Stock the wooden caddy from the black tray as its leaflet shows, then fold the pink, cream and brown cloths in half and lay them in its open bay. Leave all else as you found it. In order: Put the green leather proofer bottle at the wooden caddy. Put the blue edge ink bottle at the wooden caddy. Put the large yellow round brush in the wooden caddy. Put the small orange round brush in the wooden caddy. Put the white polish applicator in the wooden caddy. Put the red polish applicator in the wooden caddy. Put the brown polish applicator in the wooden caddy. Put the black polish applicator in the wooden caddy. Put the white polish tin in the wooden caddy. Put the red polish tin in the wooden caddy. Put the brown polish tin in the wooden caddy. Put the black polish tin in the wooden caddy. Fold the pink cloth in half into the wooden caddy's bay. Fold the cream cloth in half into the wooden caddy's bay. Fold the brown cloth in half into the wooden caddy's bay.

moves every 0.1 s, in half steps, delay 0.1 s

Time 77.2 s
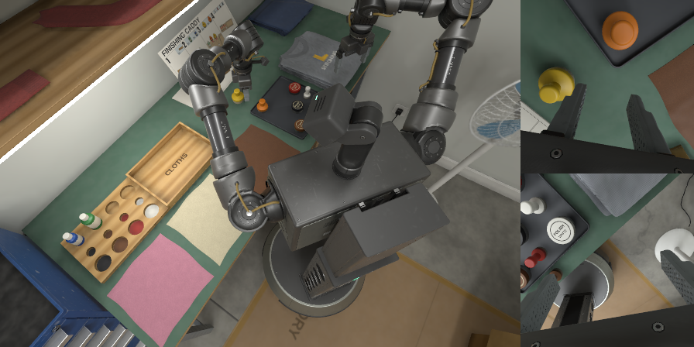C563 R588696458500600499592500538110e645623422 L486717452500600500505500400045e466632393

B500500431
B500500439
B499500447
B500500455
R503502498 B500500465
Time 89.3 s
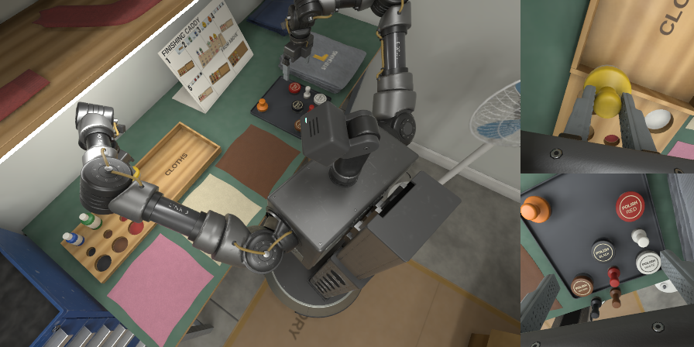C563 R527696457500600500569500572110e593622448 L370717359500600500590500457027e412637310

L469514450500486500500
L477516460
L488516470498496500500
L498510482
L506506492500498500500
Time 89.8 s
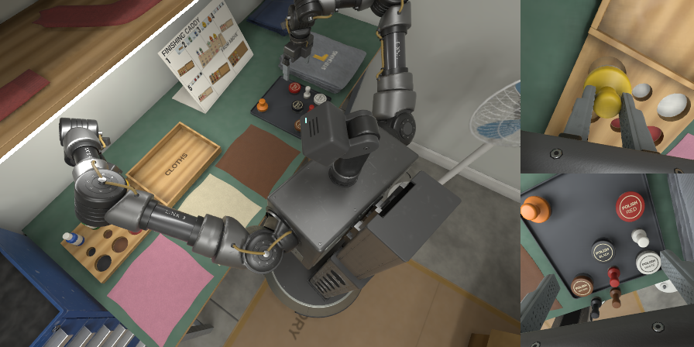C563 R526696457500600500569500572110e593622448 L363719350500600499593500464027e410639306

hold
hold
hold
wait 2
L508502498
hold
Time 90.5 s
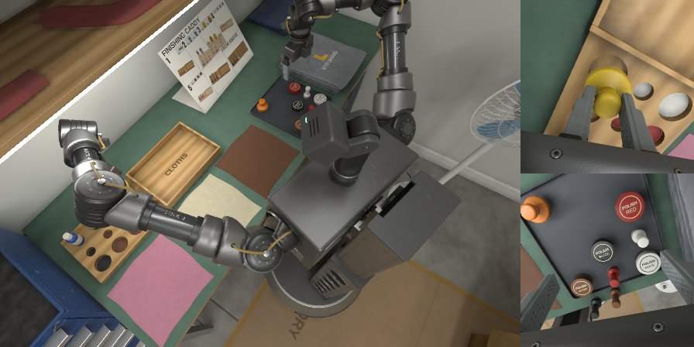C563 R527696457500600500569500572110e593622448 L363719350500600500593500464027e410640306

L508502498
hold
L510502498
hold
L510504498
L510508498
L510512498
L510514498
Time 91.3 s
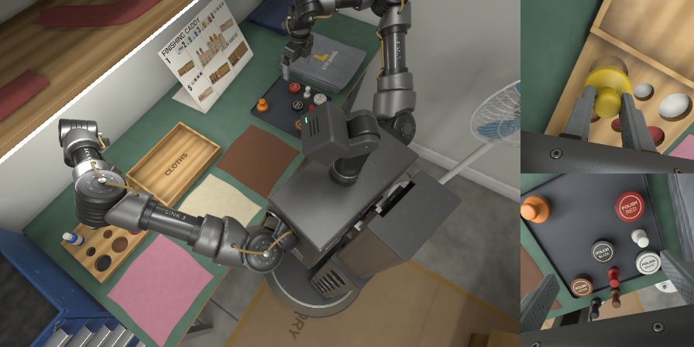C563 R527696457500600500569500572110e593622448 L363720351500600500593500464027e410640306

L510514498
L512514498
L512514498
L510512498
L510512498
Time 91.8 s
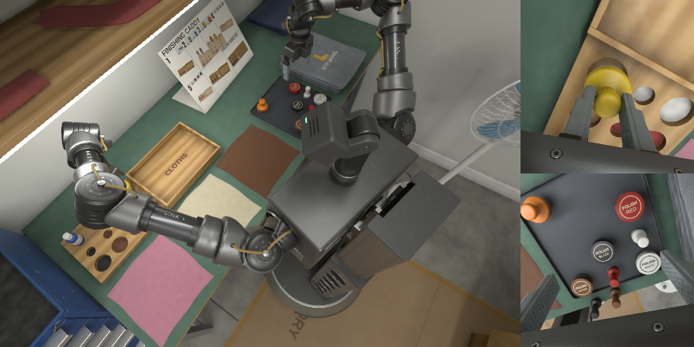C563 R527696457500600500569500572110e593622448 L364723351500600500593500464027e409642305

L508512498
L508514498
L508514496
L510514496
L508514498
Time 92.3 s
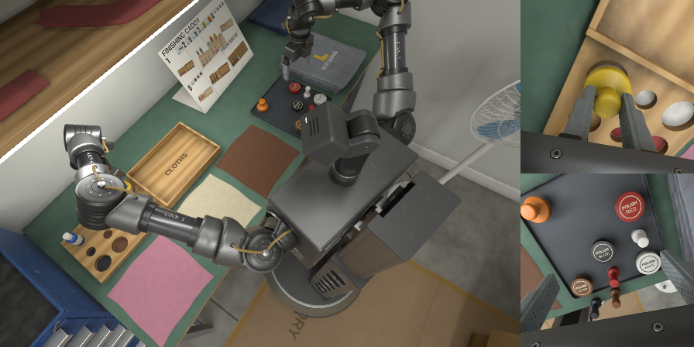C563 R527696457500600500569500572110e593622448 L364726351500600500593500464027e408643305

L508512498
L508512498
L508512498
L508514498
L508514498
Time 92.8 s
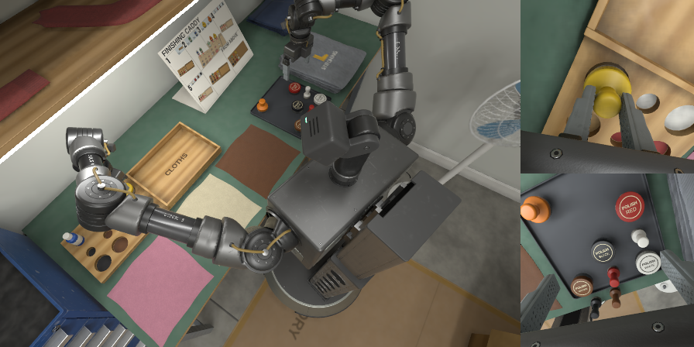C563 R527696457500600500569500572110e593622448 L364729351500600500593500464027e408645305

L510514498
L510512498
L508512498
L508510498
hold
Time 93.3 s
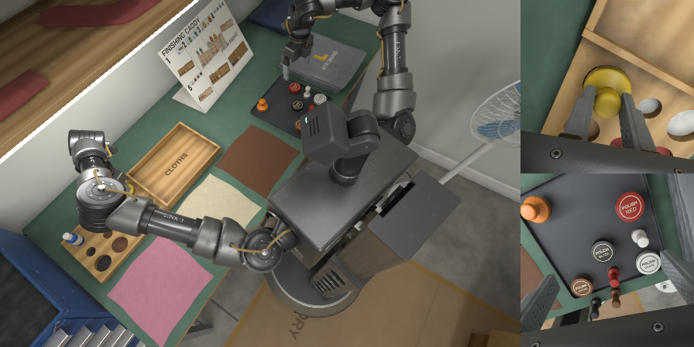C563 R527696457500600500569500572110e593622448 L364731351500600500593500464027e407646304

R502504498 L506502498
hold
R502502500
hold
hold
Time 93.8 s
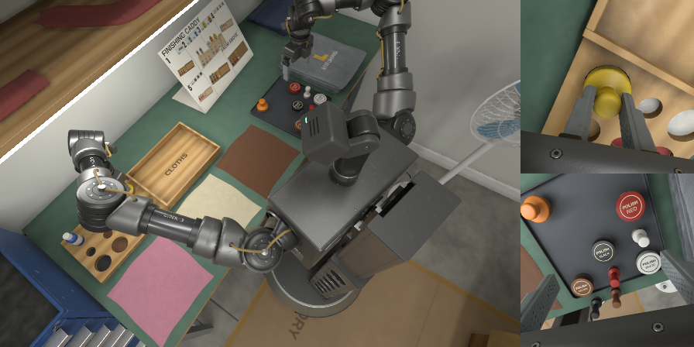C563 R526696457500600500569500572110e593622448 L363731351500600500593500464027e407646305

hold
L508504498500500500519
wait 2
L508504498500498498500
hold
L510500498
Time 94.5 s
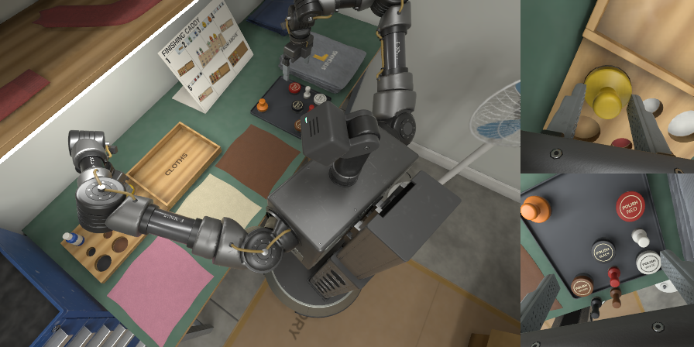C563 R526696457500600500569500572110e593622448 L363731351500600500593500464046e407646305

hold
hold
hold
L508490498498500500500
L508478498
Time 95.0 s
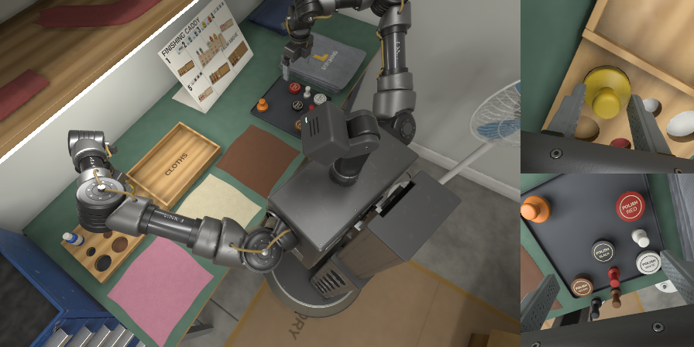C563 R526696457500600500569500572110e593622448 L364730351500600500593500464046e407646305

L508460498
L512452500500502500500
L530456514500508500500
L552474527500514500500
L573488545500520500500
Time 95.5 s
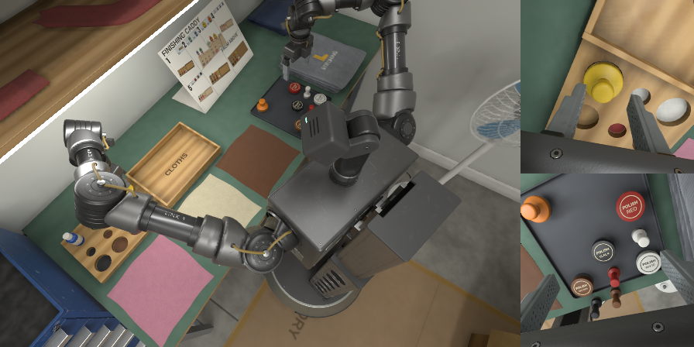C563 R526696457500600500569500572110e593622448 L368720354500600500591500460046e410639305

L585498553498526500500
L593500557498528500500
L593502557500528500500
L595502559500528498500
L593502557500528498500
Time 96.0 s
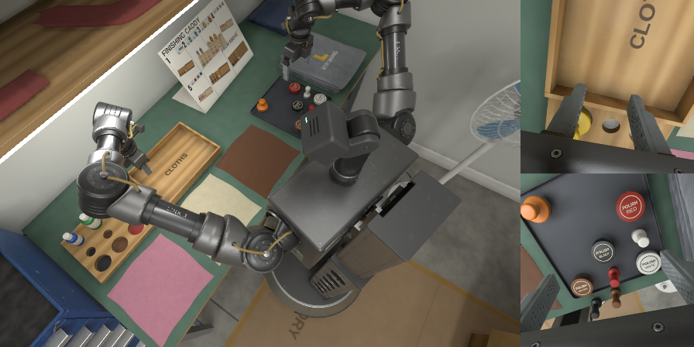C563 R526696457500600500569500572110e593622448 L388720368499600500580500439046e413637311

L593502557500528498500
L591502557500526500500
L593502557500526500500
L593500557500528498500
L593500557500528498500
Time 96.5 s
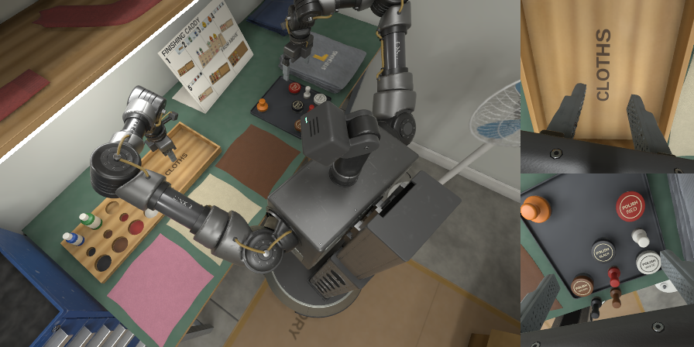C563 R526696457500600500569500572110e593622448 L410720382499600499563500422046e418635323

L591500557500528500500
L585502553500526500500e529500548
L581502551500524500500
L571500543500520500500
L558500535500516500500
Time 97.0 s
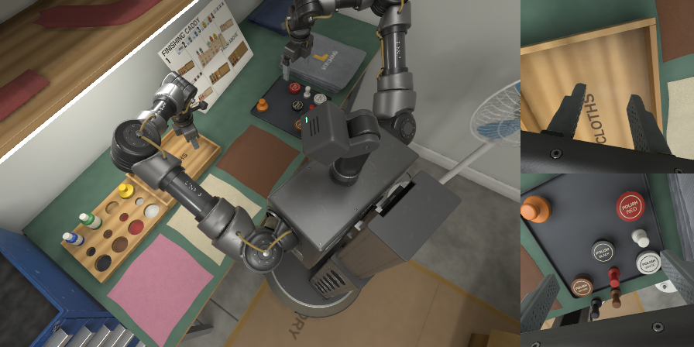C563 R527696457500600500569500572110e593622448 L430720395499600499545500411046e428633337

L544500527500512498500
L532502520500510498500
L518502510
hold
hold
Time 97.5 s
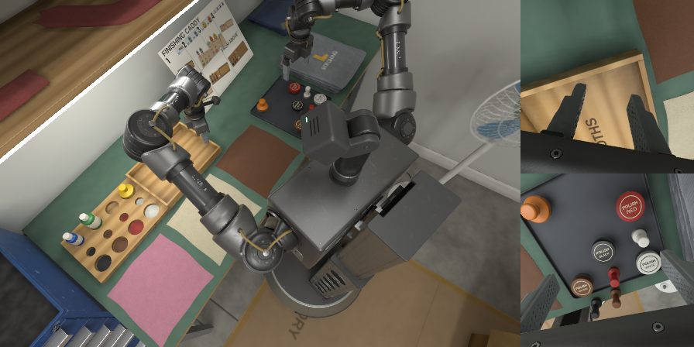C563 R526696457500600500569500572110e593622448 L436720400500600499538499408046e432633342

hold
hold
B500500499
B500500492
B500500480
L506500502 B500500465
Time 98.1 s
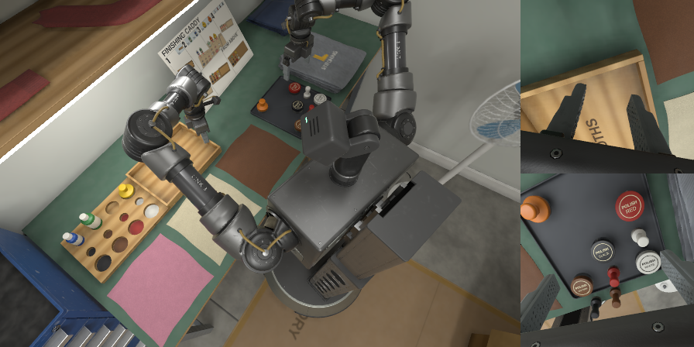C563 R528696457500600500570500571110e597622447 L437720401500600499537499407046e433633345

R510502502 L510500504 B500500452
B500500441
B500500434
R506502499 L504500499 B500500429
B500500429
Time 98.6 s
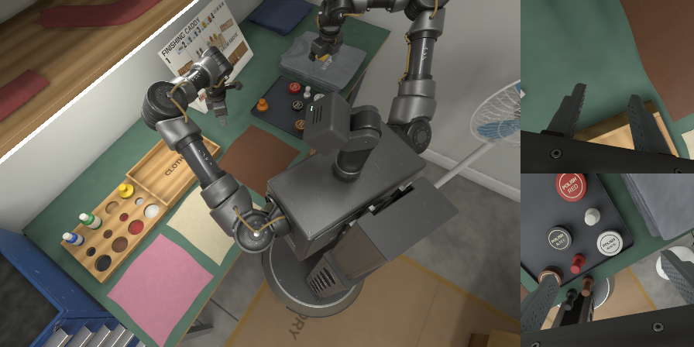C563 R564696460500600500585500552110e626622435 L462720427500600499514499401046e443634372

B500500431
B500500434
B500500442
B500500454
B500500466
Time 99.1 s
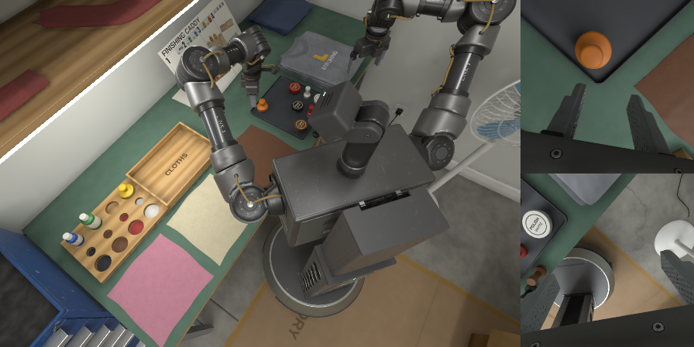C563 R596696455500600500594500533110e652622415 L489720445499600499492499400046e460634397

R499500498 B500500481
L498502497
R497502499
hold
R503502498 L503500498
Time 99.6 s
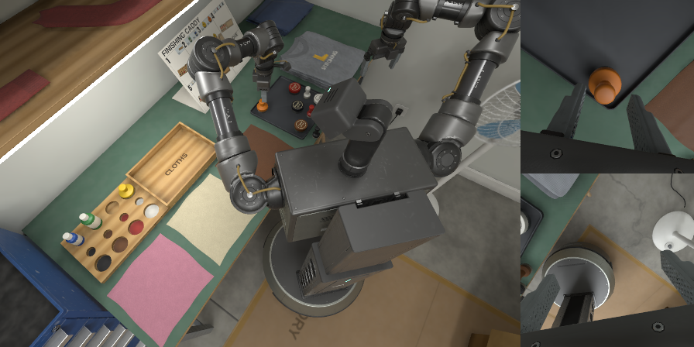C563 R602696453500600500596500528110e655622412 L495720448500600499487499401046e463634400

hold
hold
hold
hold
R501502497 L496514500
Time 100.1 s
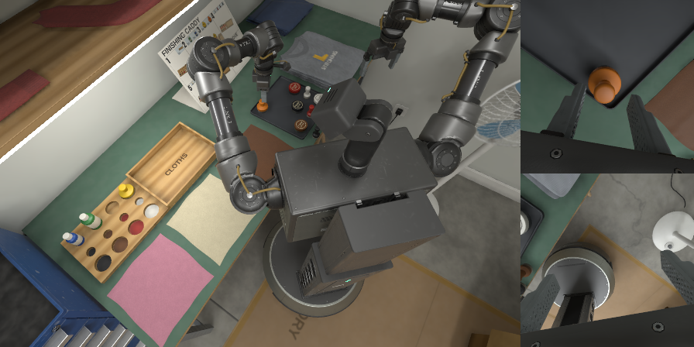C563 R602696453500600500596500528110e655622412 L495720448500600499487499401046e463633400

L491526501
L488540503
R503502498 L489546502502498499500
L494546501
L499538498
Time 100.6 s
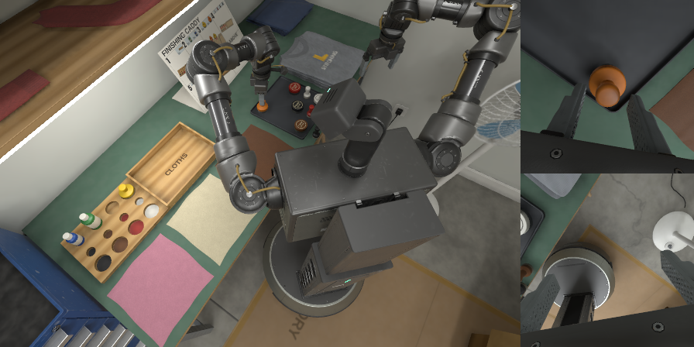C563 R601696453500600500596500528110e655622412 L492728449500600500488500401046e460639401

L503522498
hold
L503500498
hold
hold
L503500498500500500494
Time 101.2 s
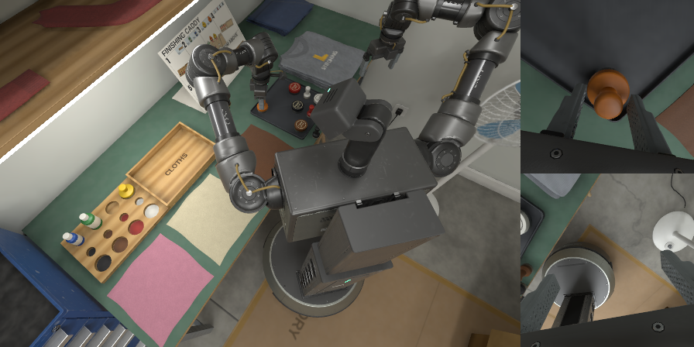C563 R601696453500600500596500528110e655622412 L492732449500600500488500401046e459641402

hold
hold
L503500498500500500494
hold
L502500499500500500494
hold
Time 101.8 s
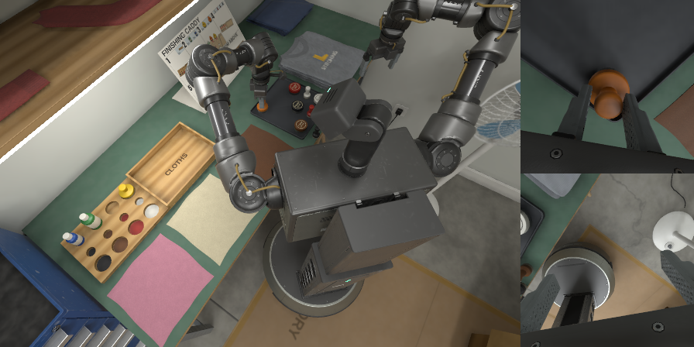C563 R602696453500600500596500528110e655622412 L492732449500600500488500401028e459641402

L503502498500500500494
hold
L503502498500500500494
hold
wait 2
L502472499501502502500
